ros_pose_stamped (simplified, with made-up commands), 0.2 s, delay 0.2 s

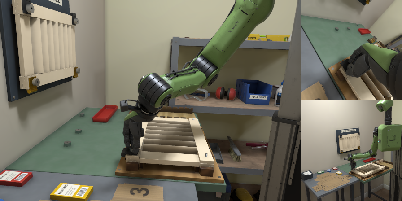R 334 -464 63, 1 -1 -100, -53 -85 0, 24, tips 15 26 125, 24 66 126, 6 65 125, -10 40 66. Base. Camera 854 -70 364, -82 -53 -23, -55 83 4
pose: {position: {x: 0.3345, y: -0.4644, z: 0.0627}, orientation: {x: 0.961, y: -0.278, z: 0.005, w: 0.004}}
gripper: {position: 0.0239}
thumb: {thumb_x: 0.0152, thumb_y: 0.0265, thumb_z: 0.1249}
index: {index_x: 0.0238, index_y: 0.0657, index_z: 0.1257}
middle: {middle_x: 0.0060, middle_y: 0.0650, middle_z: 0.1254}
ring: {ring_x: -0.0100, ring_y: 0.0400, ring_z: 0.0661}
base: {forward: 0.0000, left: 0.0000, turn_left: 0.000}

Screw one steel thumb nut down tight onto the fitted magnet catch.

pose: {position: {x: 0.3338, y: -0.4638, z: 0.0586}, orientation: {x: 0.961, y: -0.277, z: 0.003, w: 0.001}}
gripper: {position: 0.0056}
thumb: {thumb_x: 0.0152, thumb_y: 0.0264, thumb_z: 0.1237}
index: {index_x: 0.0239, index_y: 0.0560, index_z: 0.1255}
middle: {middle_x: 0.0060, middle_y: 0.0573, middle_z: 0.1255}
ring: {ring_x: -0.0100, ring_y: 0.0401, ring_z: 0.0665}
